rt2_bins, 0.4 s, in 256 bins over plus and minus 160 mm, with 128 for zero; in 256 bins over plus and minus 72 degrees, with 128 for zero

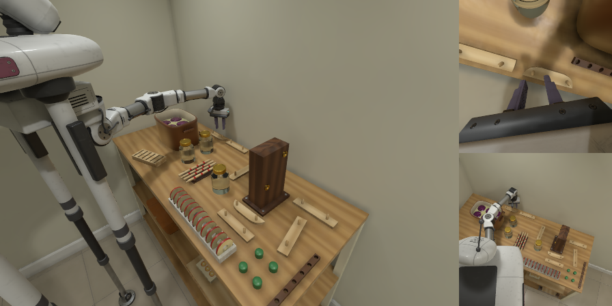R 908 -136 894, 0 0 -100, -11 99 0, 34. Base. Camera -151 -748 1456, 75 40 -53, 44 -90 -4

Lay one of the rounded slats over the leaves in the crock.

0 135 125 101 127 128 128 175 128 128 128
